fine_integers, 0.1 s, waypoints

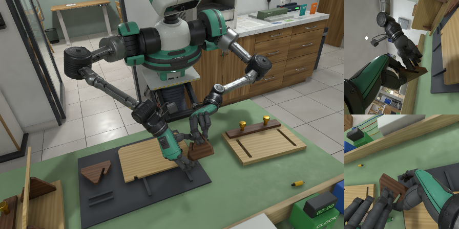R 595 -132 105, -16 78 -60, 79 -27 -55, 77, tips 15 1 124, 24 93 126, 6 93 125, -10 40 66, -22 40 59. L 591 -96 138, 76 -24 -60, -20 80 -57, 5, tips 15 -35 124, 25 -55 126, 6 -55 125, -10 -42 56, -22 -42 51. Base. Camera 1160 -358 665, -80 23 -55, 33 94 -8
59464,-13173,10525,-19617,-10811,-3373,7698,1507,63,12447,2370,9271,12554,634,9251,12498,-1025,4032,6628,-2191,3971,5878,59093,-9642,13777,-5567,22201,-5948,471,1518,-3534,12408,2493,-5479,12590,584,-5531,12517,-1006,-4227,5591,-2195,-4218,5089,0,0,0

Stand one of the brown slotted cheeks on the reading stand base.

59648,-14107,11243,-19618,-10812,-3368,7659,1481,56,12451,2378,9229,12543,628,9262,12490,-1032,4061,6581,-2150,3977,5840,59041,-9614,13817,-5566,22198,-5952,0,1732,-5324,11749,2197,-4416,12184,568,-4680,12070,-1018,-4249,5577,-2157,-4219,5073,-7,5,4
